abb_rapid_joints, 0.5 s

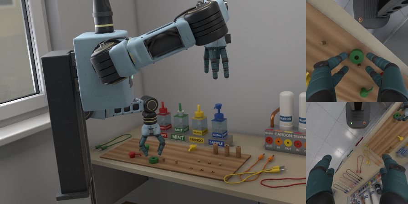R joints 109 21 -88 97 109 -97 -12, 411 -19 1257, 0 0 -100, 0 100 0, 112, tips 19 -66 131, 19 66 131, -19 66 131, -19 -66 131. L joints -42 -5 22 128 11 -87 -23, 190 331 861, 0 0 -100, -100 5 0, 42, tips 19 29 131, 19 -29 131, -19 -29 131, -19 29 132. Torso joints 857. Base. Camera 112 -1282 1482, 6 97 -24, 99 -8 -8
T_ROB_R: MoveAbsJ [109.2,20.9,-87.7,97.4,109.1,-96.6,-11.9], vmax, fine, tool0;
T_ROB_R: g_MoveTo 111.7;
T_ROB_R: Set_thumb [18.6,-65.8,131.2];
T_ROB_R: Set_index [18.6,65.7,131.2];
T_ROB_R: Set_middle [-18.6,65.7,131.2];
T_ROB_R: Set_ring [-18.6,-65.7,131.2];
T_ROB_L: MoveAbsJ [-41.9,-5.3,21.7,128.4,10.5,-87.4,-22.9], vmax, fine, tool0;
T_ROB_L: g_MoveTo 42.0;
T_ROB_L: Set_thumb [18.7,28.9,131.0];
T_ROB_L: Set_index [18.6,-29.3,131.3];
T_ROB_L: Set_middle [-18.6,-28.6,131.2];
T_ROB_L: Set_ring [-18.6,29.2,131.5];
Set_torso [857.0];
Set_base [0.0,0.0,0.0];

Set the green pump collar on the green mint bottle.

T_ROB_L: MoveAbsJ [-40.8,-5.2,21.1,123.8,10.0,-83.8,-23.1], vmax, fine, tool0;
T_ROB_L: g_MoveTo 42.2;
T_ROB_L: Set_index [18.6,-29.4,131.2];
T_ROB_L: Set_middle [-18.6,-29.2,131.2];
T_ROB_L: Set_ring [-18.6,29.3,131.5];
Set_base [-0.1,0.1,0.0];
